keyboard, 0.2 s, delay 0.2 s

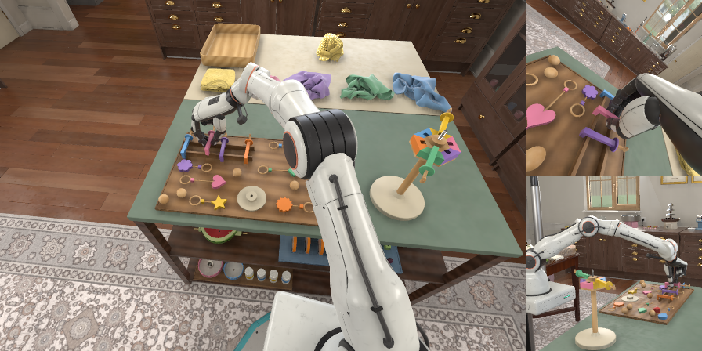R -193 661 676, -14 99 2, -98 -14 11, 6, tips 22 53 176, 34 79 178, 9 79 177, -14 58 81, -31 58 73. Base. Camera 1513, 0 79 61, 100 0 0

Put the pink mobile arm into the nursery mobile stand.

> d42 r21 s10 k2 e5 l2 x6 ring 0 1 -1 little -1 1 0
